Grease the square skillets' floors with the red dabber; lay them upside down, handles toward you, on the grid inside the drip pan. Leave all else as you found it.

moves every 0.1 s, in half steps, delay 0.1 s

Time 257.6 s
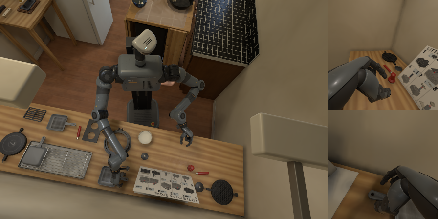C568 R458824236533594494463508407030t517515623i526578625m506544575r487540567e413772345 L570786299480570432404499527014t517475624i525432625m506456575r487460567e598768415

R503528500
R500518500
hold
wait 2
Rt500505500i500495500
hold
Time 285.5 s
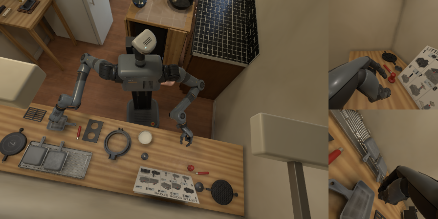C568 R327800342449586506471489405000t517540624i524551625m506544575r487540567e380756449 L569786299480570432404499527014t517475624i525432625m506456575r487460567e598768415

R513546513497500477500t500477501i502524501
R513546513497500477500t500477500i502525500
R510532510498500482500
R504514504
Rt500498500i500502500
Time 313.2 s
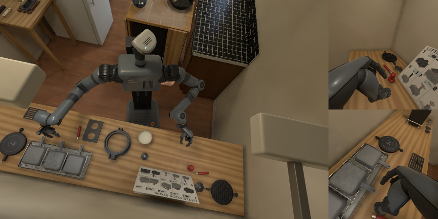C568 R335794310538587467411543511032t517513623i526579625m506544575r487540567e374774401 L569786299480570432404499527014t517475624i525432625m506456575r487460567e598768415

hold
hold
hold
hold
hold
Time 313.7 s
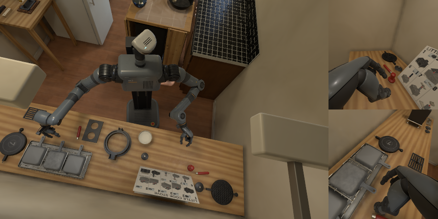C568 R335794310538587467411543511032t517513623i526579625m506544575r487540567e374774401 L569786299480570432404499527014t517475624i525432625m506456575r487460567e598768415

hold
hold
hold
hold
hold
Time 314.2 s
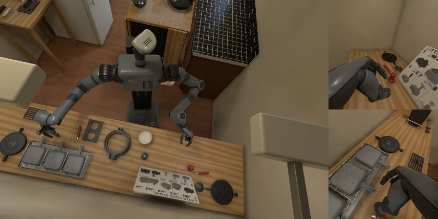C568 R335794310538587467411543511032t517513623i526579625m506544575r487540567e374774401 L569786299480570432404499527014t517475624i525432625m506456575r487460567e598768415

done
